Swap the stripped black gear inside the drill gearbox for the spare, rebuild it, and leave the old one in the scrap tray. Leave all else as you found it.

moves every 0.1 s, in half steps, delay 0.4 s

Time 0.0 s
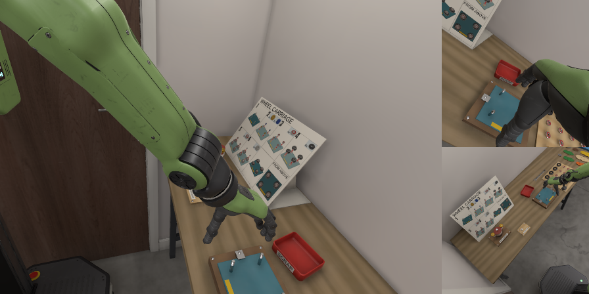C528 R517589330500600500594500534096t515488623i521606624m504606625r487607622e447488307

hold
R500496500
R500484500e500484500
R500468500e500468500
R499452502e498454499
R497442501e496450495
R497440501e494448494
R498446499e498450496
R498452499e498454499
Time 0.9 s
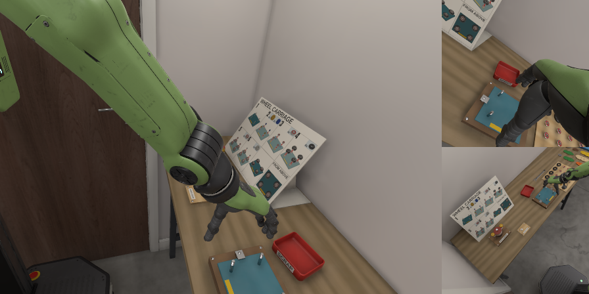C528 R517586330500600500594500534096t515488623i521606624m504606625r487607622e447485307

R500454500e500454500
R499452502e500454500
R499452502e500454500
R497454501e502454501
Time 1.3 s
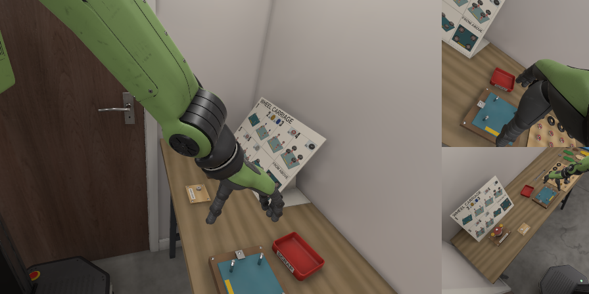C528 R517575331500600501594499535096t515488623i521606624m504606625r487607622e446474306

R498466499e504460505
R498480499e504476505
R500494500e501492503
hold
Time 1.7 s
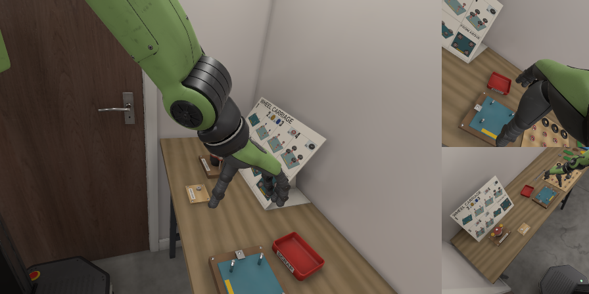C528 R517565331500600501594499535096t515488623i521606624m504606625r487607622e446464306

R502500501
hold
hold
Rm500498500
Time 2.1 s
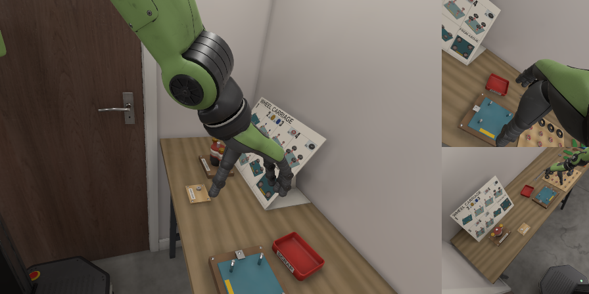C528 R516560330500600500594500534096t515488623i521606624m504606625r487607622e447459307

Ri498500500m500481499r500489501
Ri496500500m500456485r500458494
Ri495500500m502445462r502437467
Rm502460457r503450448
Ri498500500m502483470r502479458
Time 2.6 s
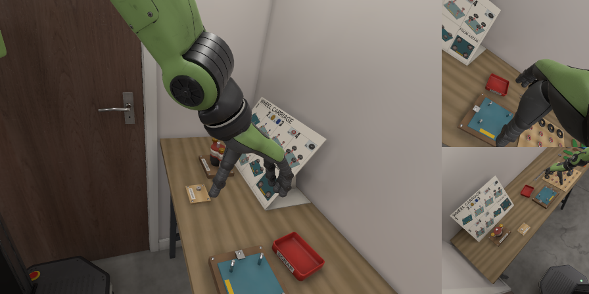C528 R516560330500600500594500534096t515488623i521606624m504604625r487606622e447459307

Rr501497480
Rm500499494r500499493
Rt500501500i500499500m500500495r500500495
R493506496t500509501i500491501
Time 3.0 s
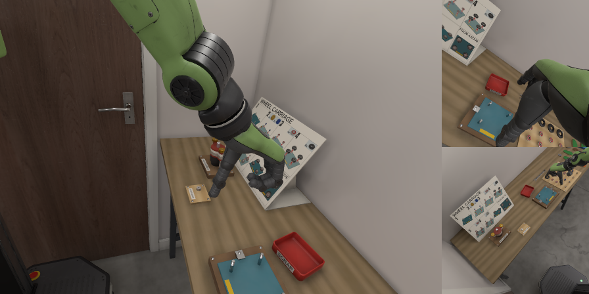C528 R517560330500600500594500534072t515488623i516604624m506545585r490540580e447459307

R479516488501502498500t500514501i500488501
R459532478502504497500t500515501i500485501
R442544468503506495500t500513500i500486500
R429554460504510493500t500513500i500487500
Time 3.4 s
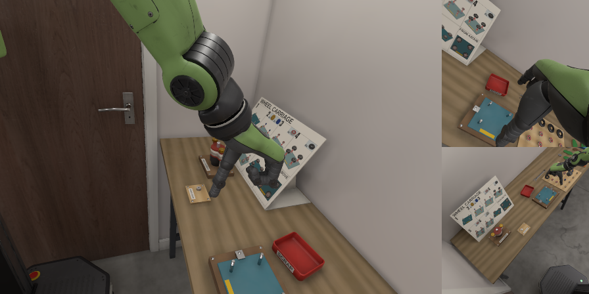C528 R516560330500600500594500534070t515489623i515604624m506543575r490540567e447459307

R422556458504512493500t500513500i500488500
R419554461504516493500t500512500i500488500
R418552462503518490500t500509500i500495500
R418548465503522490500t500502500i500496500
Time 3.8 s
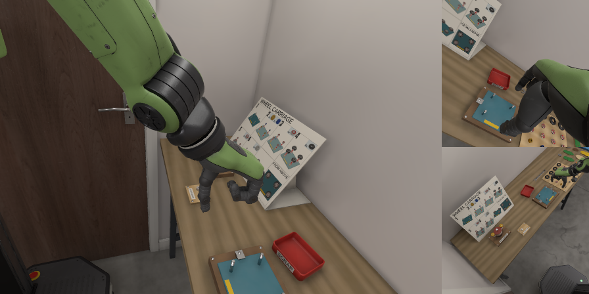C528 R508567325503600502595497531042t515507624i516585625m506543574r490540566e443462299

R422544467503524490500t500502500
R428536473502528492500t500504499i500494499r500500499
R436530478501530491500t501521495i502479495m500500497r500500497
R446524484501532491500t500508499i500493499m500500499r500500499
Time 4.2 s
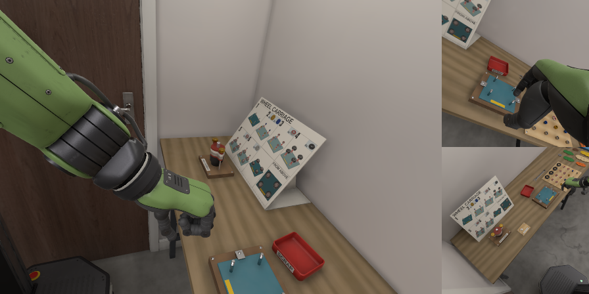C528 R491579317509599504598490520023t515521624i516574625m506543574r490540566e432474280

R455520489501534491500t500495501i499507501m500500501r500500501
R464516495501534494500
R472514500502536497500
R481512505501536498500
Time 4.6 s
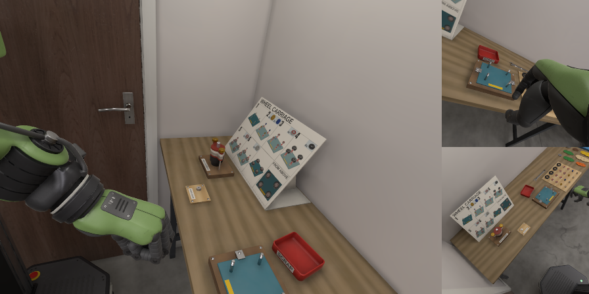C528 R478586312517599503599483499004t516532622i517560623m506543572r490540564e413493265

R487510511502536501500
R495506516502536504500
R503502518503536507500
R509500520503534511500
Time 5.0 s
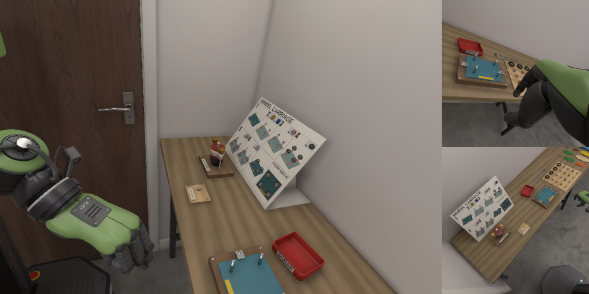C528 R471589310521598499595479475019t515523624i515571625m506543574r490540566e393517263

R513498522503534514500
R516496524507532516500
R517494526507528516500
R514494523505522515500
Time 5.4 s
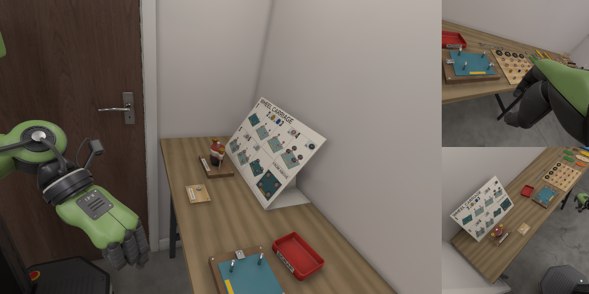C528 R470590314517599497586484452020t515522624i515572625m506543574r490540566e385542275

R511494516503516514500
R507496509502508508500
hold
hold
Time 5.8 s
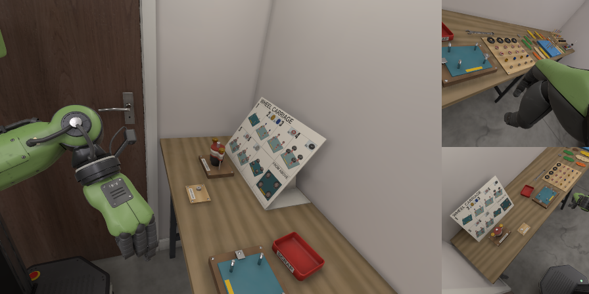C528 R472589319505600499575495434020t515522624i515572625m506543574r490540566e391557291

hold
hold
B500500499
B503500493
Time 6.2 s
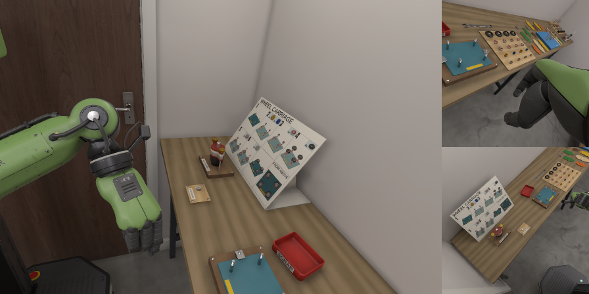C528 R473589321500600500572500430020t515522624i515572625m506543574r490540566e396561298

B507500482
B512500469
R501502498500502500500 B517499457
B521499446
B525499437
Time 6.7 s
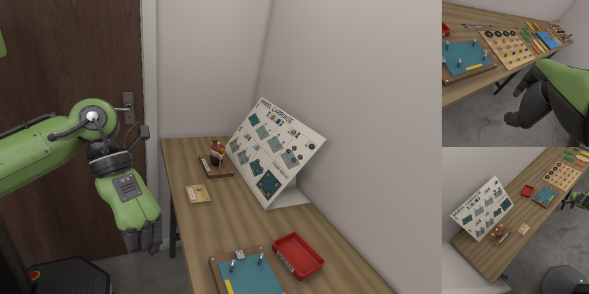C528 R473589320500600500571500430020t515522624i515572625m506543574r490540566e396560297

R500500500 B527498430
B530498423
B531498420
B532498419
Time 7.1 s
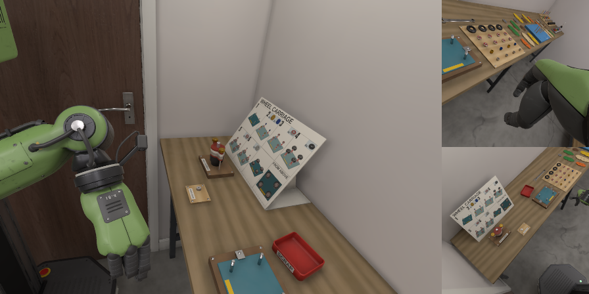C528 R472589308500600500562500422020t515522624i515572625m506543574r490540566e392560294

B532497417
B531497419
R498500499 B530498425
B527498433
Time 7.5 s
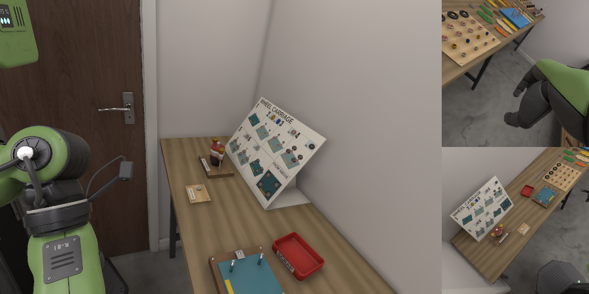C528 R466589285500600500544500410020t515522624i515572625m506543574r490540566e386560288

B524498439
B520498447
B517499459
R500498500 B512499471
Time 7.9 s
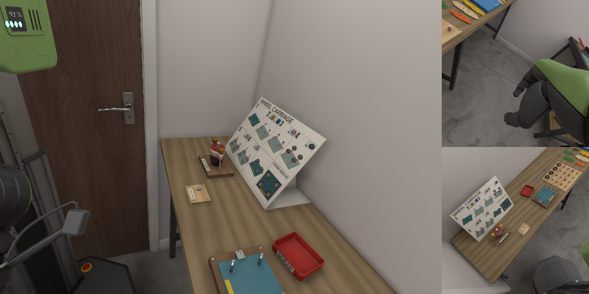C528 R455589263500600500523500403020t515522624i515572625m506543574r490540566e377560285

R502498501 B507499483
hold
B500499504
R499498502 B499499512
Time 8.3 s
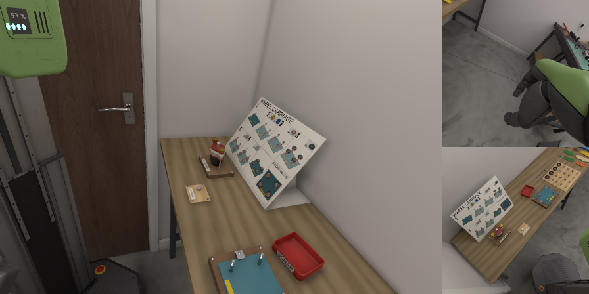C528 R444589249500600500507500400020t515522624i515572625m506543574r490540566e371560283

B500499519
B500499526
R504502500 B500499533
R503500502500498500500 B500499541
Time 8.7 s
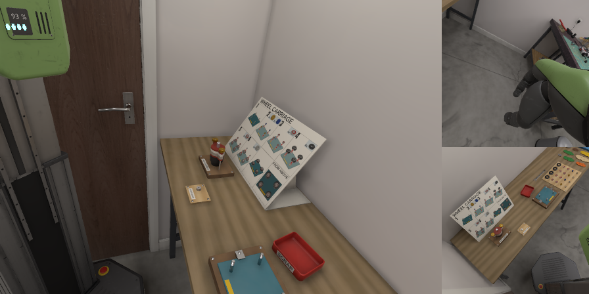C528 R443589247500600500505500400020t515522624i515572625m506543574r490540566e370560283

B500499546
B500499552
B500499558
B501499564
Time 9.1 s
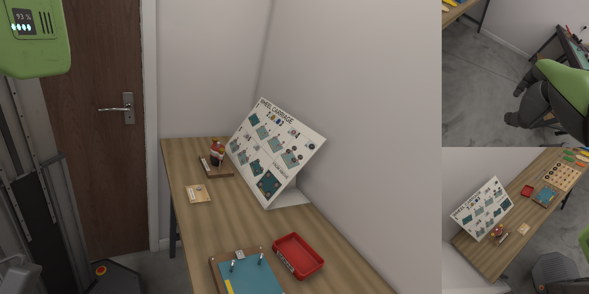C528 R452589252500600500512500401020t515522624i515572625m506543574r490540566e377561282

R502500501 B501499569
B500499573
B500499577
B500499580
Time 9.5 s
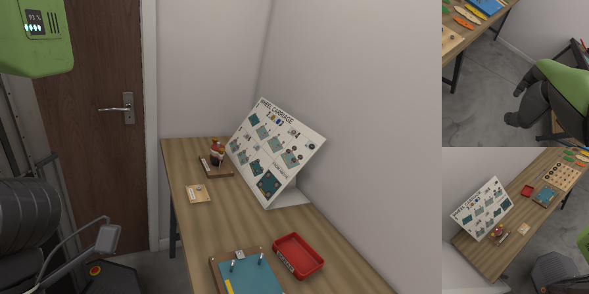C528 R469589263500600500527500404020t515522624i515572625m506543574r490540566e390561282

B501499584
R502500501 B501499586
B501499588
B501499589
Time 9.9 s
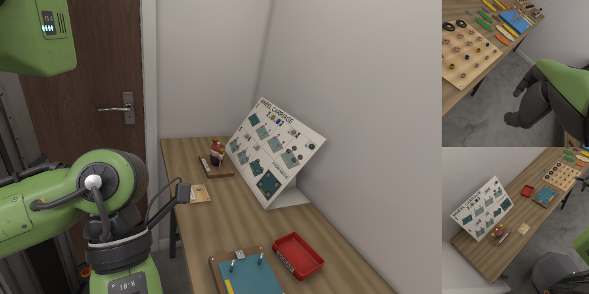C528 R490589282500600500546500411020t515522624i515572625m506543574r490540566e409561285

B501499589
B501499590
B501499590
B501499588
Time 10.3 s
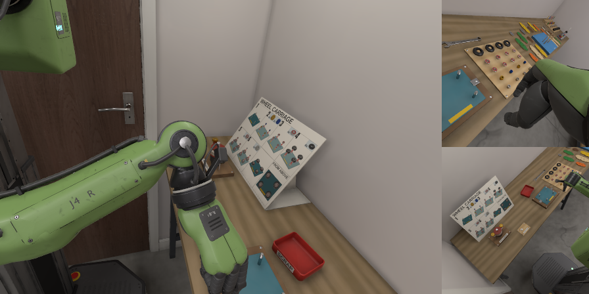C528 R510589311500600500566500425020t515522624i515572625m506543574r490540566e430561293

B501499586
B501499584
B501499581
B501499578
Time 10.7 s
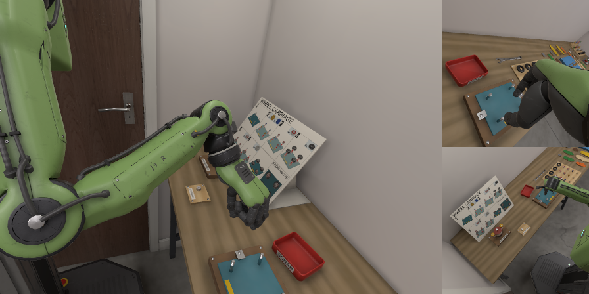C528 R522589344500600500583500444020t515522624i515572625m506543574r490540566e450561308

B501499574
B501499569
B501499564
R498500499 B501498559
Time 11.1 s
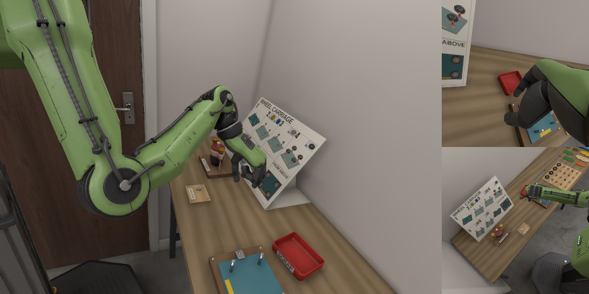C528 R525589378500600500594500466020t515522624i515572625m506543574r490540566e464561325

B501498554
B501498547
B501498540
B501498534
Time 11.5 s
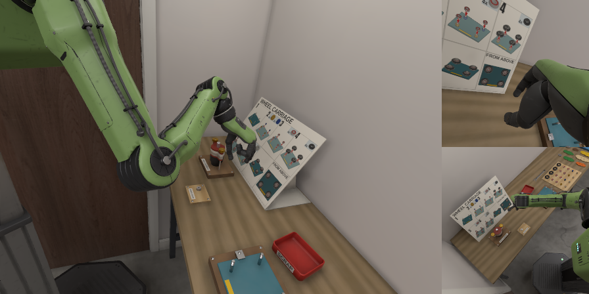C528 R522589406500600500599500485020t515522624i515572625m506543574r490540566e472561342

R501500498 B501498528
B500498520
B500498513
hold
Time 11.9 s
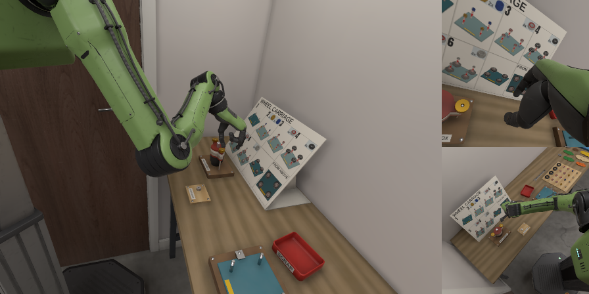C528 R516589424500600500600500499020t515522624i515572625m506543574r490540566e476561354

R499500497
hold
hold
hold
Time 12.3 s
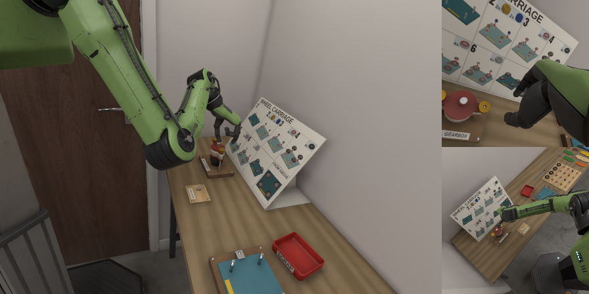C528 R513589433500600500600500505020t515522624i515572625m506543574r490540566e477560360

R499506506500496500500t500503500i500499500 B500500500
R497514512502492501500t501510499i501492499m500500498r500500498
R497526521506488501500t500504500i500497500m500501500r500501500
R494536529511486502500t499497500i499501500m500500501r500500501
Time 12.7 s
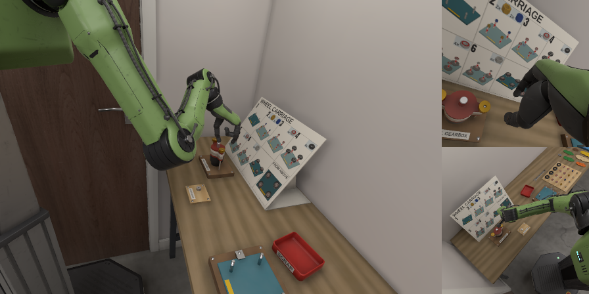C528 R513589432500600500600500505020t515522624i515572625m506543574r490540566e477560359

R493540531512484503500i499504501r500500501
R494536529509484501500
R495532520506486501500
R497526512503488499500
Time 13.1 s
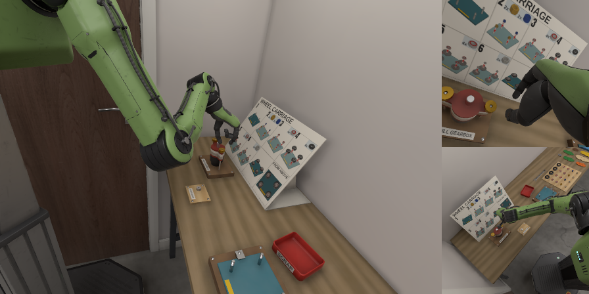C528 R512593435499600503599500512012t516528624i516567625m506544573r490540565e476561359

R500524504501492498500
R499520502500492500500
R499514502
R499504502
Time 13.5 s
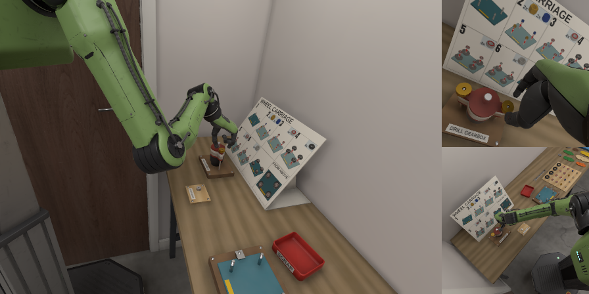C528 R511600441498600508598500522019t515523624i515571626m506543575r490540566e472564359

hold
hold
Rt500504501i500495500
Rt500504500i500494500
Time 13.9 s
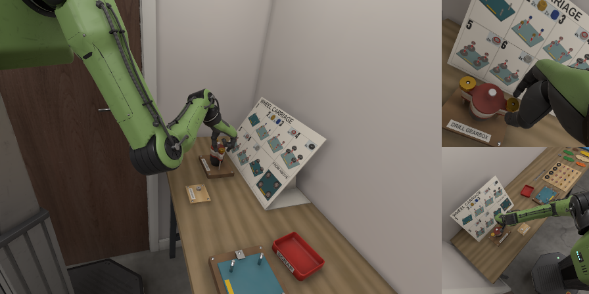C528 R511603441498600508596500526019t515523624i515571626m506543575r490540566e471564358

R500498500494492499500t500505500i500494500
R499498502487482495500t500505500i500494500
R500500504482476494500i500494500
R500500504482474494500t500501500i500498500
R498500503484472492500t501513496i502487495m500500498r500500499
